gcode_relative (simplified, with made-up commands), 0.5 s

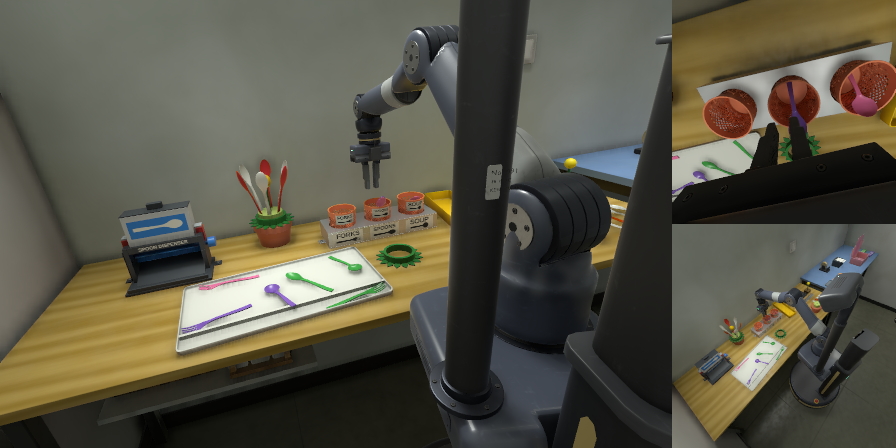R 622 177 158, -9 2 -100, 29 -96 -4, 17. Base. Camera -375 298 468, 92 0 -39, -4 -99 -9

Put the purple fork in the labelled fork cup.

G91 G1 X-31.0 Y36.4 Z10.4 A5.3 B-4.1 C9.6 S17.2
